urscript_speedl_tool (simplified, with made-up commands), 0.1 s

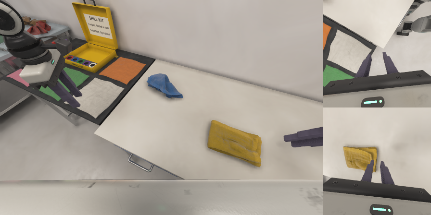R 491 429 152, -30 94 14, 80 33 -49, 24. L -321 338 281, 0 100 0, 24 0 -97, 42. Base. Head 0 54. Camera 1350, 0 81 58, 100 0 0

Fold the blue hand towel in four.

right: speedl(in_tool([0.055, -0.097, -0.067, -0.20, 0.01, 0.14]), a=5)
right: rq_move(208)
left: speedl(in_tool([0.000, 0.000, 0.000, 0.00, 0.00, 0.00]), a=5)
left: rq_move(172)
set_base([0.000, 0.000, 0.00])
set_head([0.00, 0.00])
